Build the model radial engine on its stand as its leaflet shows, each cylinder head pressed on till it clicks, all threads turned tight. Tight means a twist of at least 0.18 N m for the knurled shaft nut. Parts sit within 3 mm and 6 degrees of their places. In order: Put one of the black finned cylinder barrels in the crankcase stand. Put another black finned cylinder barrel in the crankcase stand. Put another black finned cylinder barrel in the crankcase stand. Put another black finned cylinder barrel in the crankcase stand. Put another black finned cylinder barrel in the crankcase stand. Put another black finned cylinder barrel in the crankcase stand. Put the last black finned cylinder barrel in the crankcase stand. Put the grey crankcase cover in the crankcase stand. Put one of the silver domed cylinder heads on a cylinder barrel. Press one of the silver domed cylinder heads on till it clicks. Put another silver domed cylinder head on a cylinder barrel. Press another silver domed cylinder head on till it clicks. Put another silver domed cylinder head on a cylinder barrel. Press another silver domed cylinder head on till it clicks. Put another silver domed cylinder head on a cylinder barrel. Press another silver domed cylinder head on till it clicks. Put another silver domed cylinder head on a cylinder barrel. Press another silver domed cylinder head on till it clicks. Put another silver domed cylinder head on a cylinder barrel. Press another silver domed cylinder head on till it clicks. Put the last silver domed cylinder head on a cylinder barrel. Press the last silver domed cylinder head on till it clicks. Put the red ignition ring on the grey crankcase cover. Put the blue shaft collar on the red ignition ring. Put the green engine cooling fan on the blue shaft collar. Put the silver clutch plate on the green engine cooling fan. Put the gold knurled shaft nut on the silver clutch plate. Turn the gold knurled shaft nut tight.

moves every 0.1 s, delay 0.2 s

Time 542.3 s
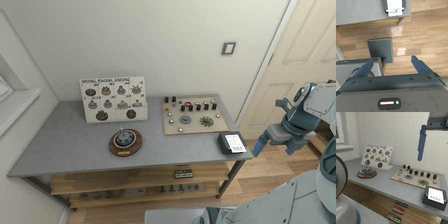C542 R592612325500600500600500506110e542518260 E497543

hold
E506501
E520503
E543505
E569508
E596512
E621515
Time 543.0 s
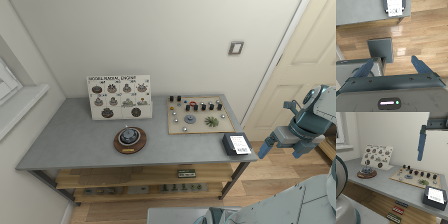C543 R598612319500600500600500499110e544518257 E500543

E642518
E660520
E673521
E681522
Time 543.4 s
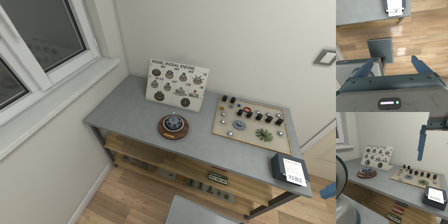C546 R626611270500600500590500456110e550517238 E526546

E685523
E684523
E678522
E667521
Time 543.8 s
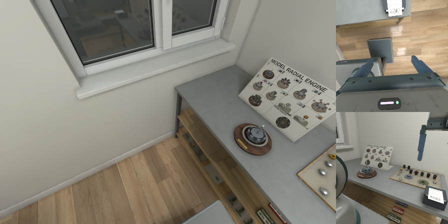C552 R612609168500600500527500404110e538516202 E574552

E651519
E631517
E608514
E582510
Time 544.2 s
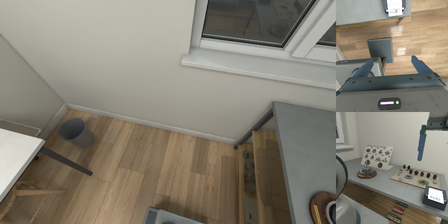C556 R552608118500600500466500406110e512515189 E610557

E554506
hold
hold
hold
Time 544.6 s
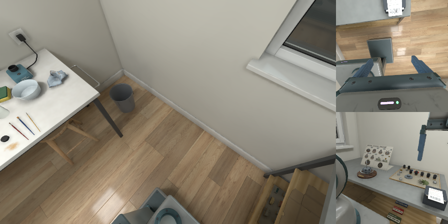C559 R500607109500600500431500428110e492514190 E633560

hold
hold
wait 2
B499500498
B496500490
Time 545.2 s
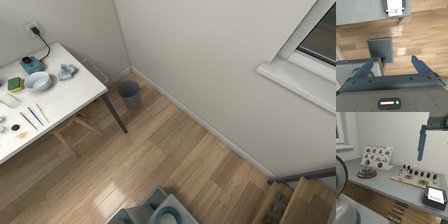C559 R496607109500600500429500429110e491514191 E635560

B492500479
B487500466
R499500500 B483501456
B479501446
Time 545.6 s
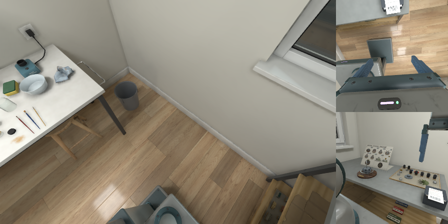C559 R496607109500600500429500429110e490514191 E635560

B476501438
B473502432
R499500501 B470502425
B468502420
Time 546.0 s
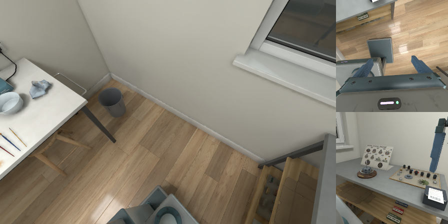C559 R496607109500600500429500429110e491514191 E635560

B467503418
R500499500 B467503415
B467503416
B468503419
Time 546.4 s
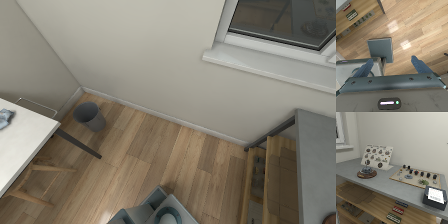C559 R496607109500600500429500429110e491514191 E635560

B469503422
B471502427
B473502434
B476502440
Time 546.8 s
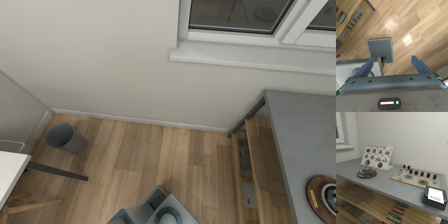C559 R496607109500600500429500429110e492514190 E635560

B479502448
B483501459
R501500500 B488501470
B492501480
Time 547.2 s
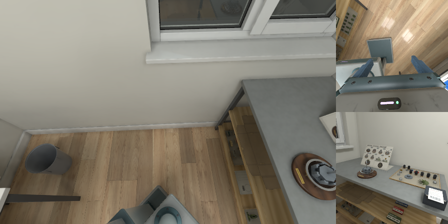C559 R496607109500600500429500429110e491514190 E635560

hold
R501500500 B498501502
B495501513
B490500525
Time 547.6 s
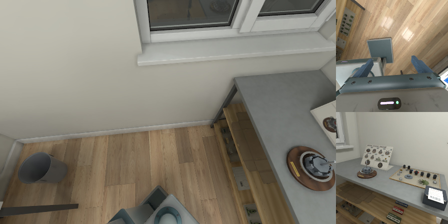C559 R496607109500600500429500429110e491514191 E635560

R500500501 B486500538
B482500549
B479499558
B475499568
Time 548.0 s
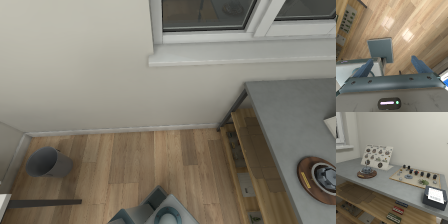C559 R497607109500600500429500429110e491514190 E635560

B473498576
R500500500 B470498581
B468498587
B467497589
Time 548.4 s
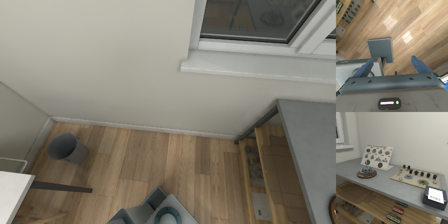C559 R497607109500600500429500429110e491514190 E635560

B467497592
B467497591
B467497587
B469497584
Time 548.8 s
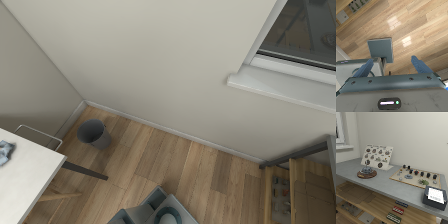C559 R497607109500600500429500429110e490514191 E635560

B471497579
B473497571
B475498563
B479498553
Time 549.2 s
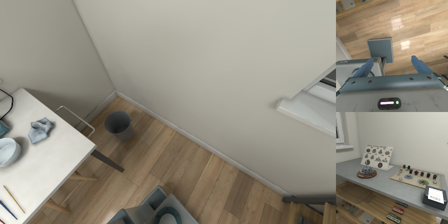C559 R497607109500600500429500429110e490514191 E635560

B483498543
R500500499 B487499533
B491499521
B496499510
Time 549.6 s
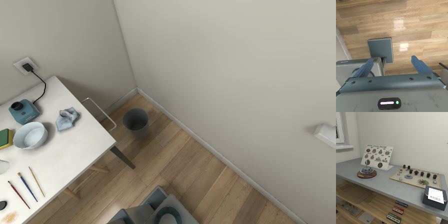C559 R497607109500600500429500429110e491514190 E635560

B503499502
R500500499 B513499499
B526499500
B538499502
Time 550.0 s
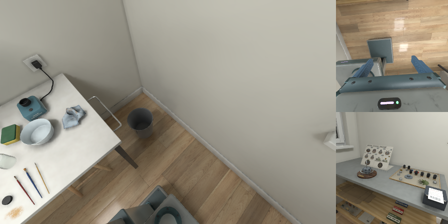C559 R497607109500600500429500429110e490514191 E635560

B548499504
B556499504
B563500504
B568500504
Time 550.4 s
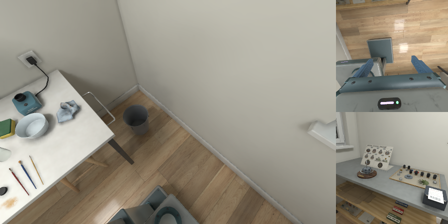C559 R496607109500600500429500429110e489514193 E635560

B570500504
B569500502
B565500502
B560500502
